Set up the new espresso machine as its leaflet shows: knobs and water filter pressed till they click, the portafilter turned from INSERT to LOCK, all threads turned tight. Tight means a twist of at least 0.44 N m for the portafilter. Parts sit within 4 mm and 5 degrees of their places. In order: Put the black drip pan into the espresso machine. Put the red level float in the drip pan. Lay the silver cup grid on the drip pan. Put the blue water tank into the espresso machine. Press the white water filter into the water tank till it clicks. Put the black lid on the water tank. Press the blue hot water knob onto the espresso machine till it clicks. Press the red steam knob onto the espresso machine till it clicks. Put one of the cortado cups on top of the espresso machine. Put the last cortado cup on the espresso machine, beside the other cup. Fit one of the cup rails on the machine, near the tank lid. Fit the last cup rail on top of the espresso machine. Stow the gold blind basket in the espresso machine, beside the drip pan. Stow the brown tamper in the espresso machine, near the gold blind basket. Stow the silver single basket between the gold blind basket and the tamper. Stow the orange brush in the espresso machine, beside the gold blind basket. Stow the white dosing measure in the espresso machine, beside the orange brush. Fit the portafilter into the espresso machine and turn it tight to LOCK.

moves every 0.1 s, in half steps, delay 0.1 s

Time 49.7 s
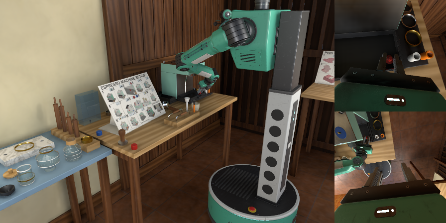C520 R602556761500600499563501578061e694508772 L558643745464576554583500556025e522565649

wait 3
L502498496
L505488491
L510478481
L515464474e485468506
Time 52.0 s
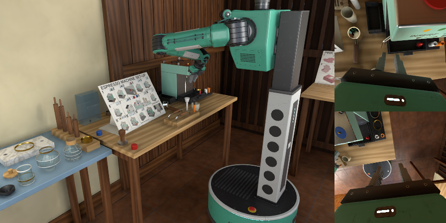C520 R602556761500600499563501578046e695508772 L536608698474589536580500560025e488533614

L449442413487498490500
L450442415487496490500
L450442415487496492500
L449444413487498492500
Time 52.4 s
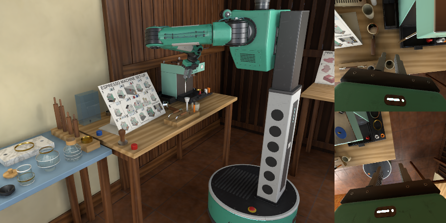C520 R602556761500600499563501578046e695508772 L527598683478593529579499561025e483525599

L449444413489498491500
L449444413489496491500
L449442413487496490500
L449442413487498490500
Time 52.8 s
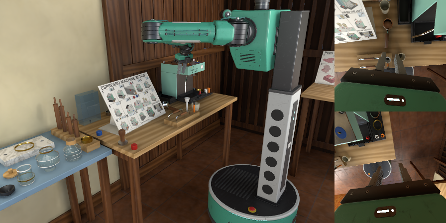C520 R602556761500600499563501578046e695508772 L515585663485597520578499563025e482514570

L450442415489498493500
L451442413489496493500
L451444413487496490500e528482407
L450444415487498490500e531484415
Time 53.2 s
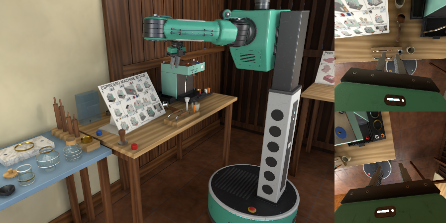C520 R602556761500600499563501578046e695508772 L506574648490599513577499564025e486511553

L450442415487498490500e532492421
L452444415487496490500e533494432
L452444417489496493500
L459450428491498493500
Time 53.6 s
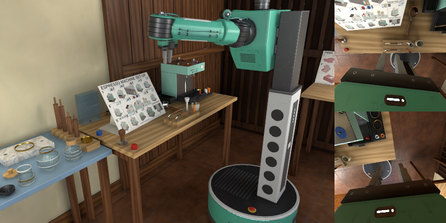C520 R602556761500600499563501578046e695508772 L496563630497600505576499565025e493509536

L467460443493498493500
L480478467494498497500
L494492487496500499500
hold
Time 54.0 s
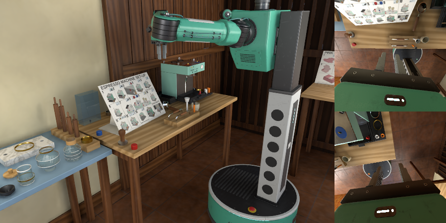C520 R602555761500600499563501578046e694509772 L490556621500600501575499566025e498510528

hold
hold
hold
R502498496 L502498498
hold
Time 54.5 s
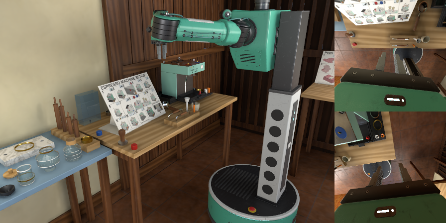C520 R602556761500600499563501578046e694509772 L490556621500600500575500566025e498510528

hold
hold
B502501503
B509502512
L500500498 B519504525
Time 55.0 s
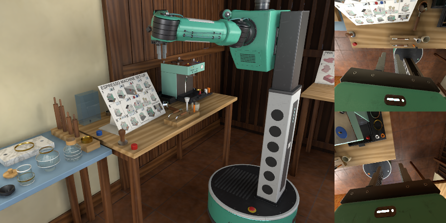C520 R601555761500600499562501578046e694509773 L490556620500600500575500566025e498510528

R494500499 B529507539
B537510551
B545513561
B550515569
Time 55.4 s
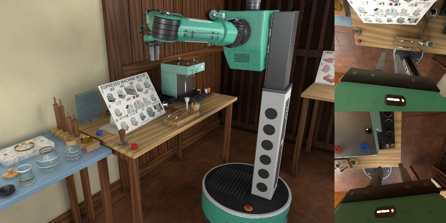C520 R571556761500600499552501585046e667509783 L478556608500600500566500575025e497510519

B553516574
B556517577
B557517578
B555516576
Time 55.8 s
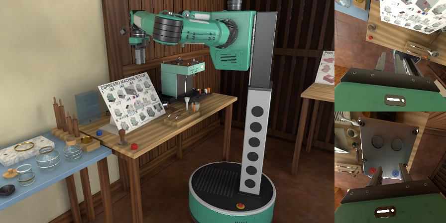C520 R520556752500600499532501595046e611509794 L462556582500600500548500588025e500510500

B551515571
B546513564
B539511554
B531508543
